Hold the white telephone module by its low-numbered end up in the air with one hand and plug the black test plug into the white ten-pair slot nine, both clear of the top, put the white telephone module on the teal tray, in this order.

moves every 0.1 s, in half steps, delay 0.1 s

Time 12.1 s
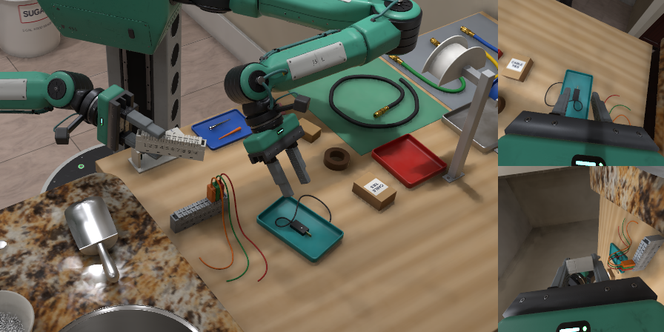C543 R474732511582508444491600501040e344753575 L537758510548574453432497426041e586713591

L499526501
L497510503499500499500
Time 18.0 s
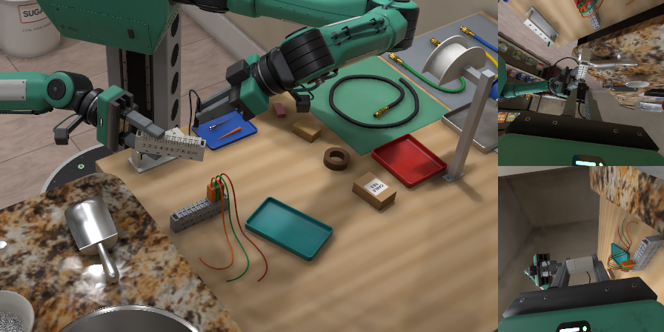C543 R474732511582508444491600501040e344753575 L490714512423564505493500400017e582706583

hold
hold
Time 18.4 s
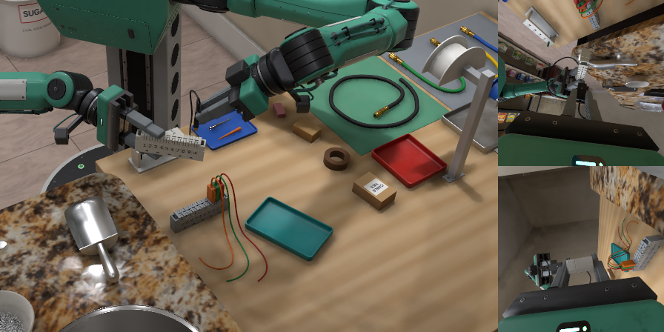C543 R474732511582508444491600501040e344753575 L489714511423564505493500400017e582706583

L490512508502502504500
L489520506
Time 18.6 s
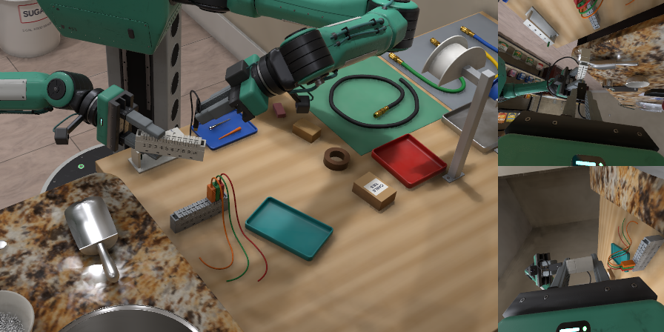C543 R474732511582508444491600501040e344753575 L489715512423563506492500400017e582707583

L492520506
L493516505
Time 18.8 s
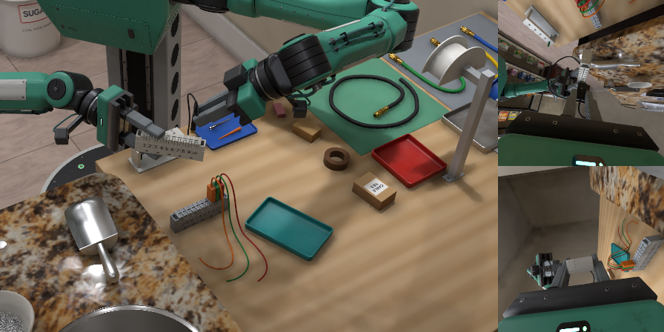C543 R474732511582508444491600501040e344753575 L488718512422563506492501400017e582708583

L496514504500500500500
L497510503
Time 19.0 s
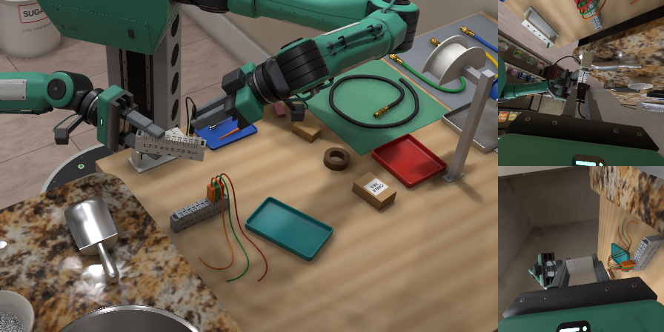C543 R474732511582508444491600501040e344753575 L488719512422562506492500400017e582708583

L499506501
hold
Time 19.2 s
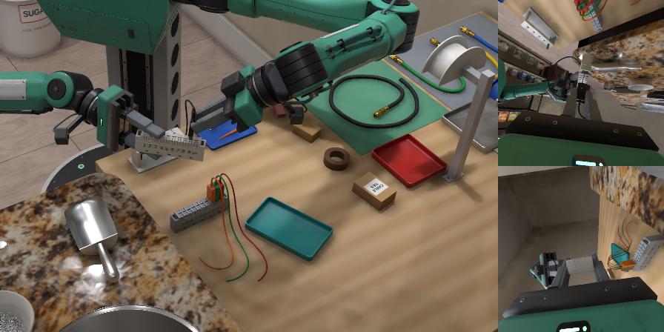C543 R474732511582508444491600501040e344753575 L487721512422562506492501400017e582708584

L497500503
hold
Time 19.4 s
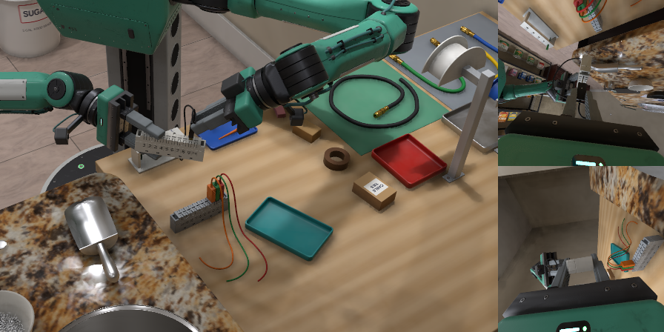C543 R474732511582508444491600501040e344753575 L488721512422562506492501400017e582708584

hold
hold
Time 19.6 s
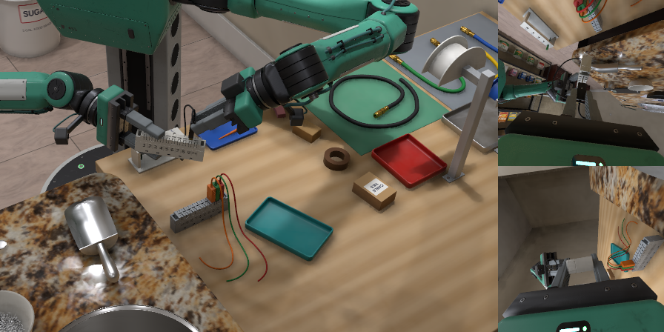C543 R474732511582508444491600501040e344753575 L487721512422562506492501400017e582708584

hold
L497502503
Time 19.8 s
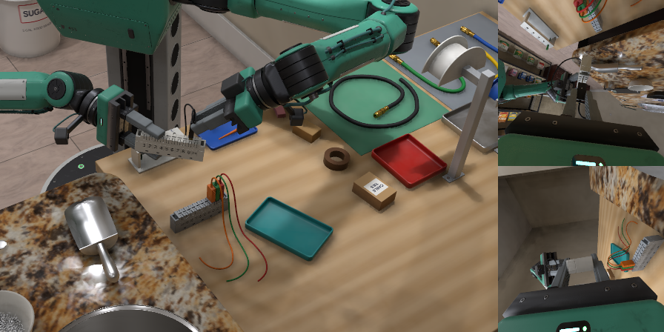C543 R474732511582508444491600501040e344753575 L487721512422562506492501400017e582708584

R500496503500500497500 L497506503
R500494503 L497510503
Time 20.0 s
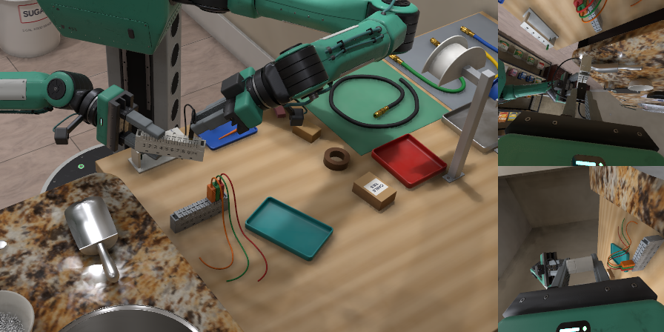C543 R474732511582508444491600501040e344753575 L487721512422562506492501400017e582708584

R500492503498500496500 L496514504
L494514503
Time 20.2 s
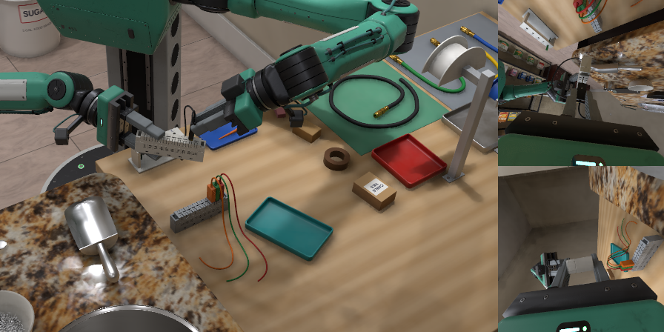C543 R474732511582508444491600502040e344753575 L487722512422562506492500400017e582709584

R500490503498500493500 L494514503
R500488503 L494514503
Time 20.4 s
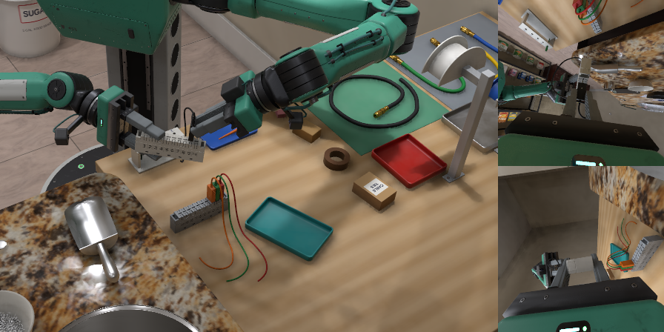C543 R474732511582509444491600501040e344753575 L487723512422562506492500400017e582709584

L496514504
L496514504
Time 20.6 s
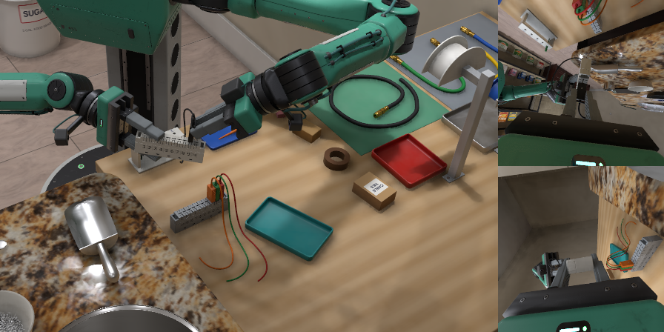C543 R474733511582509443491600502040e344753575 L487724512421562506492500400017e583709584

R500484503498500490500 L496514504
R500488503
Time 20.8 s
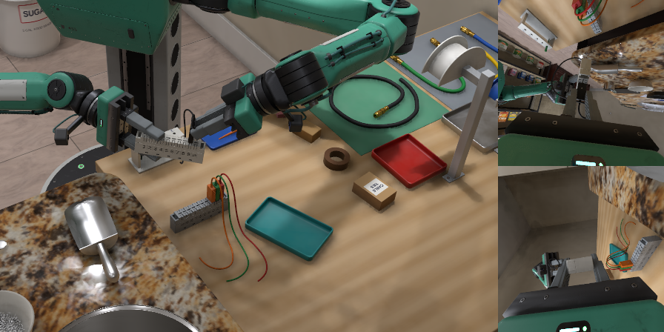C543 R474732511582508444491600501040e344753575 L487724512421561506492500400017e583709584

hold
hold
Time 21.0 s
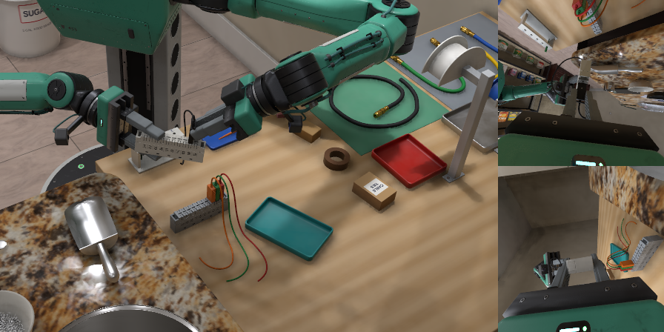C543 R474732511582508444491600501040e344753575 L487724512421561506492500400017e583709584

hold
R500488503498500493500 L496502504
R500490503498500496500 L496496504
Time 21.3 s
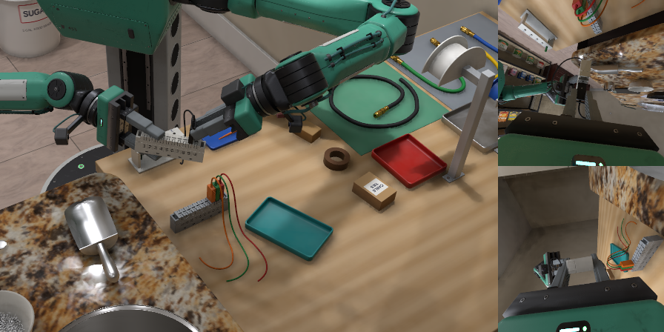C543 R474732511582508444491600501040e344753575 L487724512421561506492500400017e583709584

R499494501500500497500 L497492503
R499500501 L497492503
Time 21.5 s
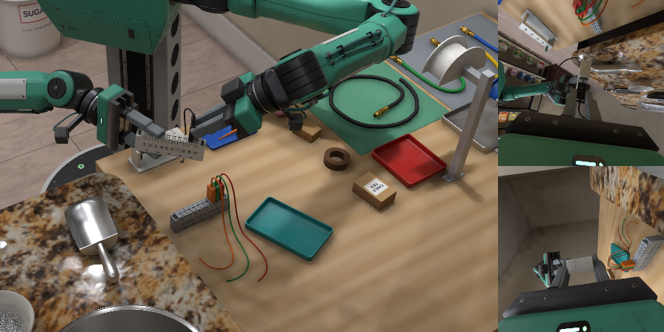C543 R474731511582508444491600501040e344753575 L487723512422562506492500400017e582709584

R499502501500500500500 L497494503
hold
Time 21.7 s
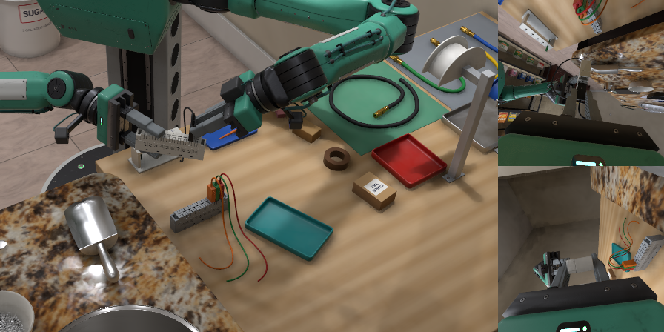C543 R474731511582507444492600501040e344753575 L487723512422563506492501400017e582709584

hold
hold
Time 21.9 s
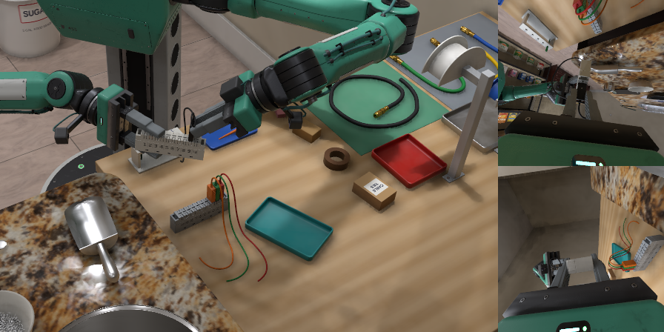C543 R474731511582507444492600501040e344753575 L487723512422563506492501400017e582709584

L497498503501500501516
L497500503500500500523
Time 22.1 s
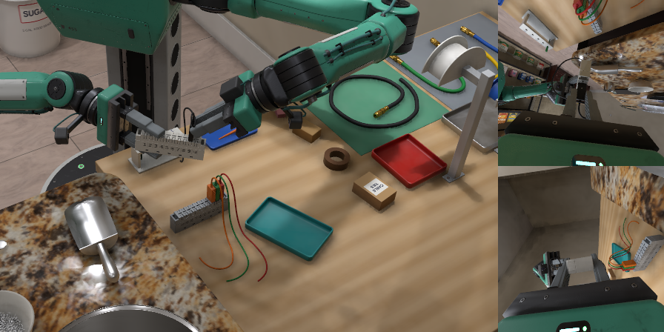C543 R474732511582507444492600501040e344753575 L487723512422563507492501400025e582709584

L497510503498500490500
L494520503497500479500
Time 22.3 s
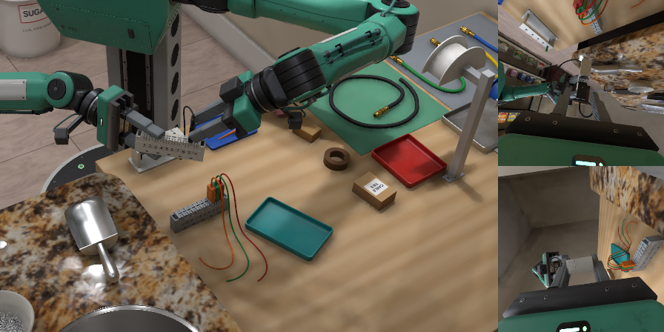C543 R474732511582508444491600501040e344753575 L487724512424565506492501400040e582709583

L489536503497500470500
L485546502495500466500e482482473
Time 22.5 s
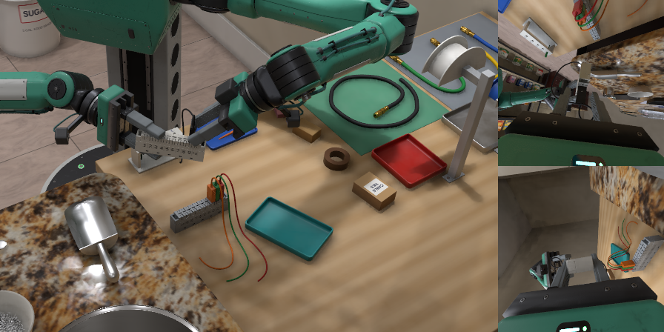C543 R474732511582508444491600501040e344753575 L487726512429570506492500400040e581708582

L487540502496500475500e486486479
L492522503498500485500e491492486
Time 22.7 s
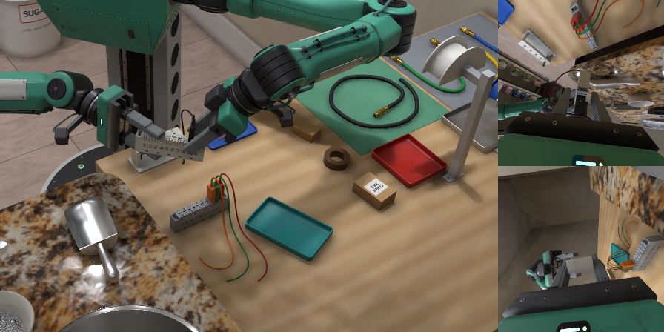C543 R474732511582508444491600501040e344753575 L485732512438578505492500400040e580707580

L499510504e495496493
L499502504
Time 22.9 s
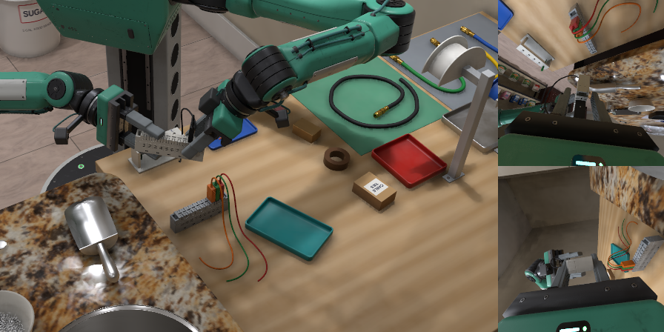C543 R474732511582508444491600501040e344753575 L485734513441581504492500400040e579706579

hold
hold
